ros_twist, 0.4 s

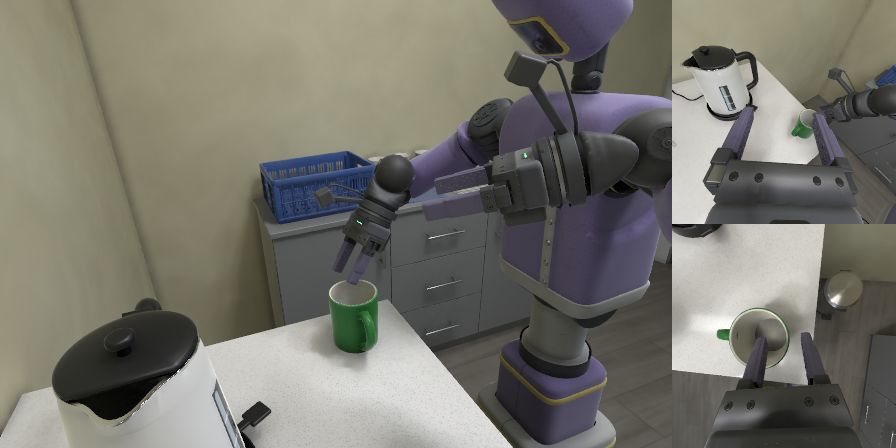R 377 -97 115, 56 11 -82, 19 -98 0, 38. L 340 118 306, 74 -61 -29, -64 -77 0, 68. Camera 557 451 445, -27 -88 -39, -94 32 -7

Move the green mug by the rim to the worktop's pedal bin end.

right_twist: {linear: {x: 0.022, y: 0.002, z: -0.064}, angular: {x: 0.00, y: 0.02, z: 0.00}}
right_gripper: {position: 0.038}
left_twist: {linear: {x: 0.000, y: 0.000, z: 0.000}, angular: {x: 0.00, y: 0.00, z: 0.00}}
left_gripper: {position: 0.068}
